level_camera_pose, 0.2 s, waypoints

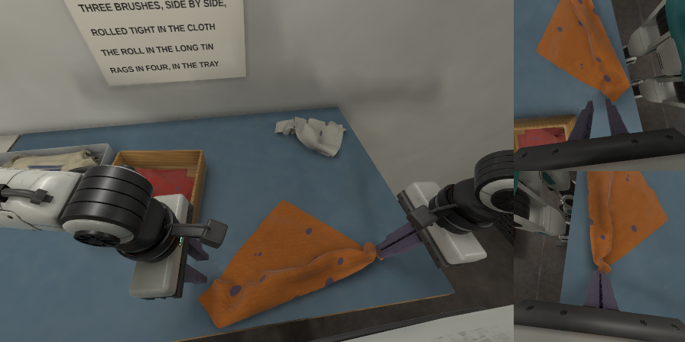R 271 477 184, -15 99 5, -14 -7 99, 3. L -106 443 138, 12 99 8, 4 8 -100, 29. Base. Head -10 50. Camera 520, 0 76 64, 100 0 0
R568619296485599505486493599003 L473611284512599508504508400029 B500500500 E500500

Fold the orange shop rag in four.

R568620296485599505486492599004 L481606291510599506481508402033 E499500
